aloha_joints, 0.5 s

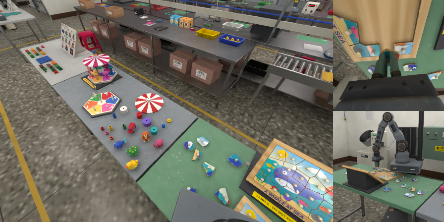R joints 86 20 142 1 18 -153, 82 -276 95, 0 0 -100, 92 -39 0, 11. Torso joints 548. Base. Camera 13 196 776, 63 26 -74, 38 -92 0
[1.494, 0.354, 2.483, 0.013, 0.308, -2.678, 0.12, 0.548, 0.000, 0.000, 0.000]

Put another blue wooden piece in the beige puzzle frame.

[1.522, 0.490, 2.451, -0.007, 0.206, -2.822, 0.00, 0.548, 0.000, 0.000, 0.000]
